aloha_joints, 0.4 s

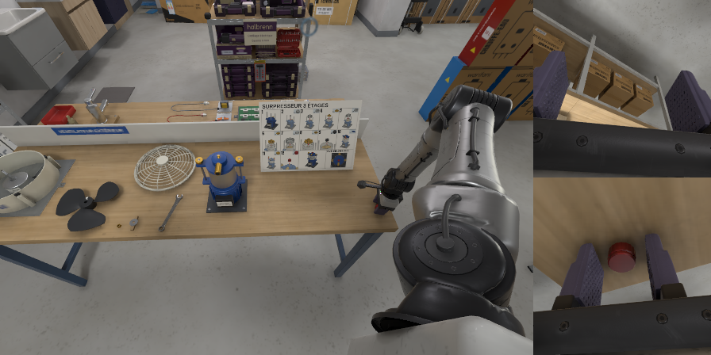R joints 59 96 -147 85 -16 8 -94, 14 -686 17, 0 0 -100, 26 -97 0, 42. L joints 125 30 -109 76 -60 96 9, 580 193 589, 1 -2 -100, -56 -83 1, 94. Torso joints 461. Base. Head -62 52. Camera 195 -66 803, 29 -54 -79, -88 -47 0
[2.187, 0.521, -1.908, 1.325, -1.051, 1.668, 0.157, 1.00, 1.028, 1.672, -2.562, 1.482, -0.274, 0.146, -1.644, 0.45, 0.461, 0.000, 0.000, 0.000, -1.086, 0.912]

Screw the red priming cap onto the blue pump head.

[2.187, 0.521, -1.908, 1.325, -1.051, 1.668, 0.157, 1.00, 1.014, 1.670, -2.550, 1.482, -0.281, 0.146, -1.635, 0.02, 0.461, 0.000, 0.000, 0.000, -1.086, 0.912]
